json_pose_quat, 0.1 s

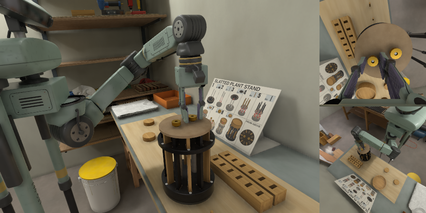R 609 -165 1068, 0 0 -100, -99 15 0, 35. Base. Camera 382 -645 1272, 24 92 -31, 96 -28 -9
{"arm": {"position": [0.609, -0.165, 1.068], "rotation": [0.002, -0.650, 0.760, 0.000], "gripper": 0.035}, "base": [0.000, 0.000, 0.000]}

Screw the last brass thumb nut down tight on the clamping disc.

{"arm": {"rotation": [0.002, -0.815, 0.580, 0.000]}}
